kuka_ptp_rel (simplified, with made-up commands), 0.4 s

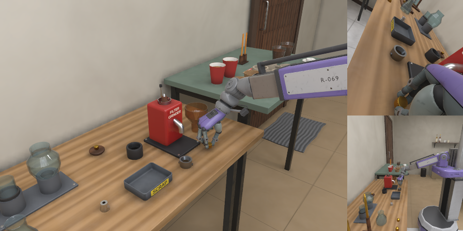R joints 25 67 91 41 -62 -92, 589 -128 23, 0 0 -100, 66 75 0, 12, tips 15 33 121, 24 61 123, 6 59 121, -8 29 64, -17 31 56. Torso joints 705. Base. Camera 241 734 620, 45 -77 -46, -87 -49 -3

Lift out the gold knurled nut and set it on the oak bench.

PTP_REL {A1 0.05, A2 -0.53, A3 2.9, A4 0.18, A5 0.03, A6 -0.77}
GRIP(13.8)
SET_thumb({thumb_x -4.1, thumb_y -23.6, thumb_z 9.3})
SET_index({index_x 2.5, index_y 13.9, index_z 3.8})
SET_middle({middle_x 0.2, middle_y 9.4, middle_z 3.9})
SET_little({little_x -1.8, little_y 0.0, little_z -0.6})
